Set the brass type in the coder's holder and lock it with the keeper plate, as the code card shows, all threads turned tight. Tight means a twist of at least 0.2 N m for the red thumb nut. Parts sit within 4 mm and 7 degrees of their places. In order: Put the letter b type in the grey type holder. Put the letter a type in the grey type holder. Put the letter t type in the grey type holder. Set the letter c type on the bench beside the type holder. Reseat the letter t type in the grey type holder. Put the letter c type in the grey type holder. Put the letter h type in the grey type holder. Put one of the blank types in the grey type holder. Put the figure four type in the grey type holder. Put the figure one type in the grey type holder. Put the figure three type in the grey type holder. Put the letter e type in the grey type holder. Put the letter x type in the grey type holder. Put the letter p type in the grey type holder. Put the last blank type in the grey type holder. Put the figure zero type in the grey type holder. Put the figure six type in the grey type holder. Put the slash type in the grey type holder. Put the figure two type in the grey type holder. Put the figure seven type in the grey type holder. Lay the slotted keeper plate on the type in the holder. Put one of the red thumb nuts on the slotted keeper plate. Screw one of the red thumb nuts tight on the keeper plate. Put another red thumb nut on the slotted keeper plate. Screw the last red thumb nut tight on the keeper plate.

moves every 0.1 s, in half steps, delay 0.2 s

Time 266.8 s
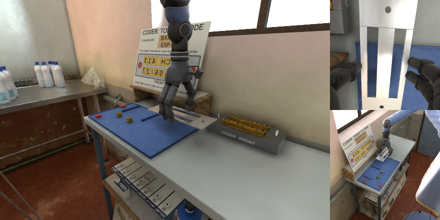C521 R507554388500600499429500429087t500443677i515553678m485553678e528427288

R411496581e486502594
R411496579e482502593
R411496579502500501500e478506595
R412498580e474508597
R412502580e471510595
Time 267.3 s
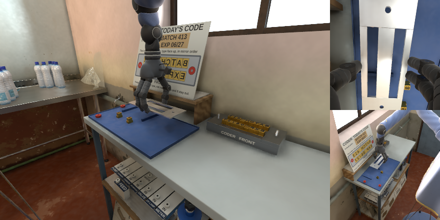C521 R487553407500600499429499429087t500443677i515553678m485553678e523426315

R419516574e470520592
R429532564e474532583
R453548540e486542557
R477556518e498544530
R493546503e505538511
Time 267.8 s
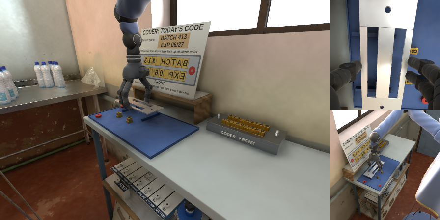C521 R465558427500600499429499429087t500443677i515553678m485553678e515429341

R498526499e506526502
R498514499e503512500
R497506500e503510500
Re501504498
hold
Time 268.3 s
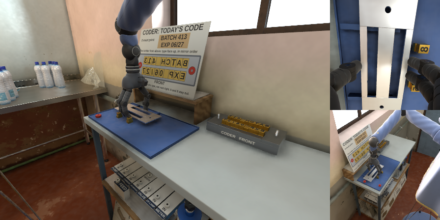C521 R462569429500600500429499429087t500443677i515553678m485553678e514436346

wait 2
R497498500t500512499i500492499m500491499
Rt500504500i500497500m500497500
Rt500499500i500501500m500501500
Rt500498500i500502500m500502500
Rt500497500i500503500m500503500
Rt500496500i500504500m500504500
Rt500494500i500507500m500507500
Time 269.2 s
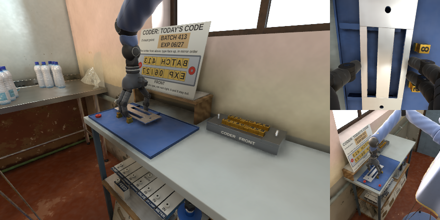C521 R462569429500600500429499429091t500441677i515554678m485554678e514437346

Rt500497500
hold
hold
R497496500
R497486500498496496500
R497476500493492490500
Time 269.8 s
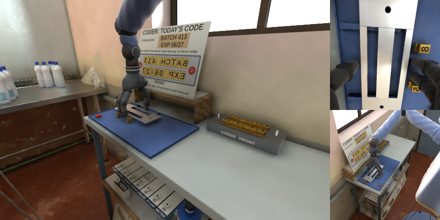C521 R462569429500600500429500429102t500437677i515561678m485561678e514437346

R496474502484484481500
R495478504476478475500
R494484505471472469500
R495494504469470465500
R495502504469470465500
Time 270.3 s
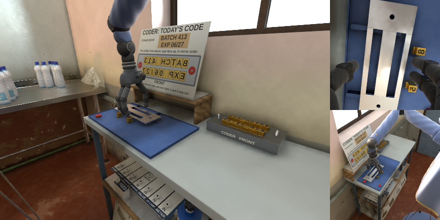C521 R462564429511599491438500422102t500437677i515561678m485561678e505429357

R496506502472472467500e390492611
R496508499478476472500e394482591
R496506499485484479500e408476569
R497504498491492489500
hold
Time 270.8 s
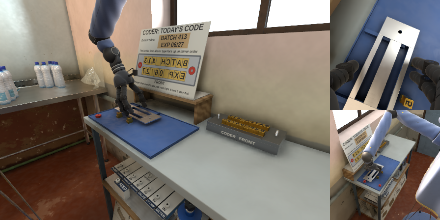C521 R463565430542587475459494409102t500437677i515561678m485561678e479423384

hold
R500498500
R497500500
R497504500e488496506
R497510500500498500500e480492510
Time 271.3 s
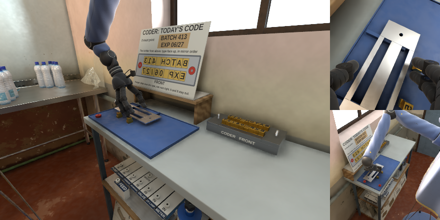C521 R463565430547584473462492408102t500437677i515561678m485561678e472421389

R497510500e479492512
R498508499e483494510
R498502499500500500500e491498506
Re496500502
hold
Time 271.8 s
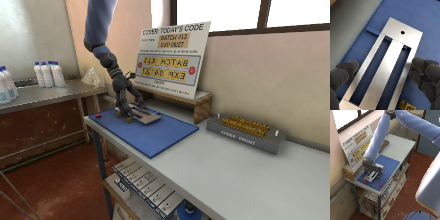C521 R463568430548584473462492408102t500437677i515561678m485561678e467419391

Rt500506499i500495500m500495500
Rt500507499i500489500m500489500
Rt500506500i500494500m500495500
Rt500498500i500494500m500499500
Rt500501500m500496500
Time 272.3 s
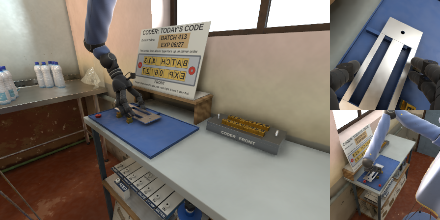C521 R463568430548584473463492408094t500441676i515557678m485558678e467418391

Rt500511500i500491500m500489500
Rt500521499i500486499m500483499
Rt500522499i500485499m500481499
Rt500524497i500485498m500476498
R498496499m500473498
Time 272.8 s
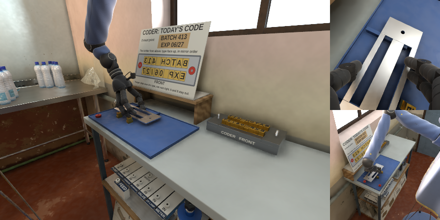C521 R463568430548584473462492408083t500444677i515544677m485557678e467418391

R498490499t500517498i500497499m500477498
R498482499t500510499i500504501m500481499
R497478500t500505500i500508501m500484499
R498482499t500506500i500502501m500488500
R498482499t500497501i500509501m500504501
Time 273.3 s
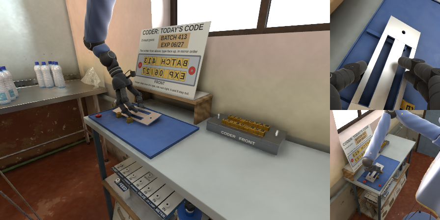C521 R463566430548584473462492408065t500454676i515534676m485549678e467416391

Rt500492501i500512501m500510501
hold
Rt500494500
hold
R498496499502502501500t500495500i500506500m500505500
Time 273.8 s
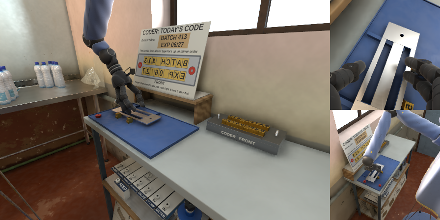C521 R463563430548584473463492408075t500450677i515548678m485548678e467414390

R497494498509506509500t500489500i500511500m500511500
R496490495514512518500
R497488493518516526500
R499488492523520529500
R497492490525524533500
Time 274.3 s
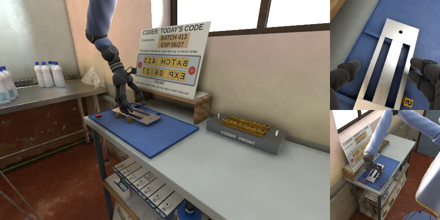C521 R462562429541588476459494409096t500440677i515558678m485558678e473413384

R494496491527524534500
R495500494525522533500
R495502494522518528500e585534401
R496502495516514522500e561528423
R495502496511510515500
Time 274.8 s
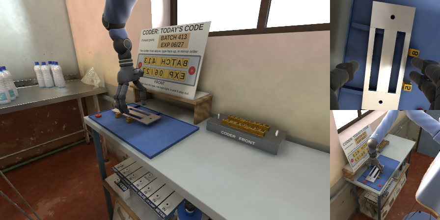C521 R461562428509599493441499419101t500438677i515560678m485561678e500417359

hold
hold
R497498500502500501500
hold
hold
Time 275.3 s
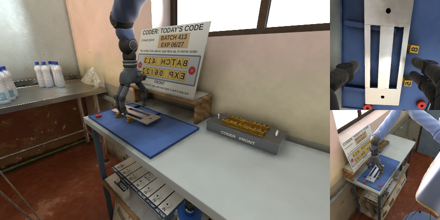C521 R460563427500600499436499423101t500438677i515560678m485561678e509421348

R497508500
R494520501
R494524501
R497520500
R497516500
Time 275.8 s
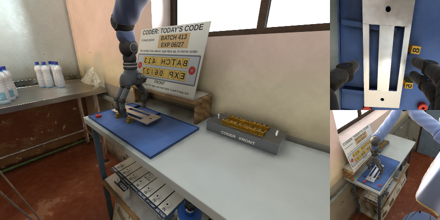C521 R460565427499600499436499423101t500438677i515560678m485561678e509423348

R497510500
R497504500
hold
Rt500506500i500495500m500496500
Rt500507500m500490500
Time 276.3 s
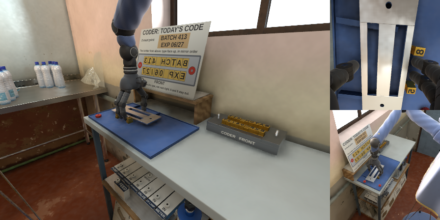C521 R460569427499600499436499423101t500438677i515560678m485561678e510426349

Rt500506500i500495500m500490500
Rt500502500i500495500m500495500
Rt500496500i500495500m500501500
Rt500499500i500498500m500498500
Rt500506500i500495500m500493500
Rt500513500i500491500m500489500
Rt500514499i500490499m500489499
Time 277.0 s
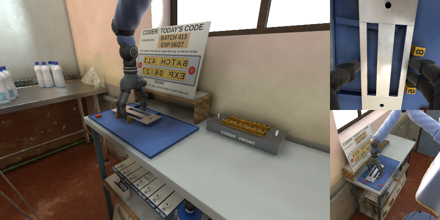C521 R460569427499600499436499423092t500440677i515554678m485555678e510426349

R499494502t500515499i500487499m500487499
R499486502m500487499
R498468499
R501448496e496466485
R521436478
R547440460
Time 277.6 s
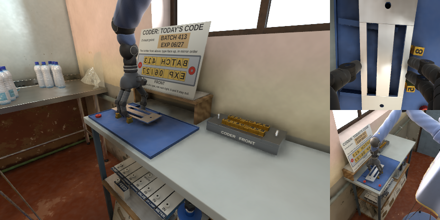C521 R460567427499600499436499423087t500443677i515552678m485552678e510424348

R571462440501502498500
R582484431502504497500e534492409
R585496431502504497500e533496407
R585496431502502497500e529498405
R583496430504502495500e527502401
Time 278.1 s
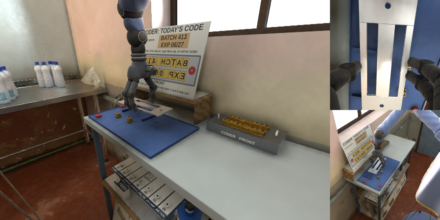C521 R474556416501600501435501424087t500443677i515552678m485552678e515416329

R583496430504504495500e525504402
R583496430504504495500e522506402
R586496429504504495500e520516401
R585496431504504495500e526542390
R587496432504504495500e522546392
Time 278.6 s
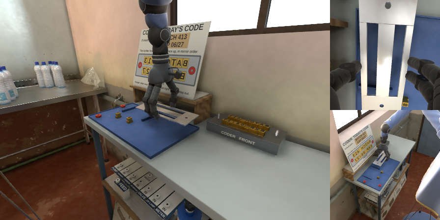C521 R498556397504600505434506425087t500443677i515552678m485552678e523416303

R588496433e512530402
R591496440504502495500e508536407
R595496448502504494500e510550411
R598496453501504496500e506542430
R604496469501502496500e502520457
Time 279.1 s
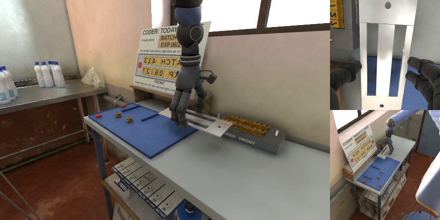C521 R520556381506600507432509427087t500443677i515552678m485552678e527424275

R605494488502502497500e500510483
R603494511e503508512
R598494529e506508536
R583496536e507508547
R567498534e506508546
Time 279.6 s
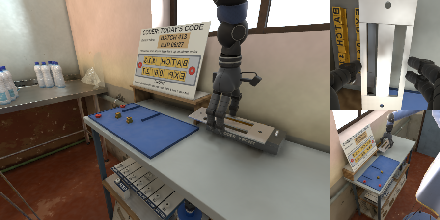C521 R550556374508599509431512429087t500443677i515552678m485552678e528430266

R546502528
R527506524
R509502514
R501498506
hold
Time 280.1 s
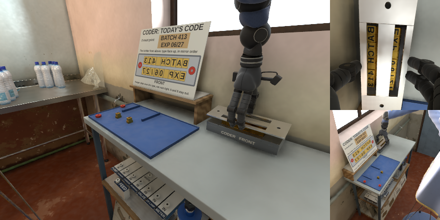C521 R567557381508599509430512429087t500443677i515552678m485552678e529432276

hold
R495498504500500497500
R495500506497500498500
R496500505
R498500503
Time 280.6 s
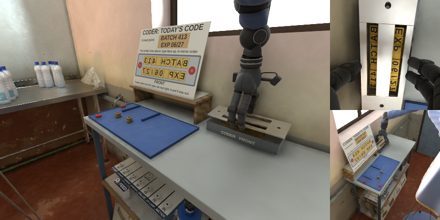C521 R567558382509599509431513429087t500443677i515552678m485552678e529432277

R497500500
R496498499
R496498499
R497498500
R497500500
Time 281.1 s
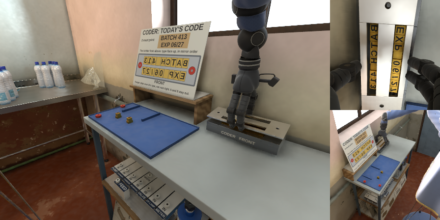C521 R567559383509599508431512429087t500443677i515552678m485552678e529432279

R497502500
R497502500
R497502500
hold
hold
R494496501
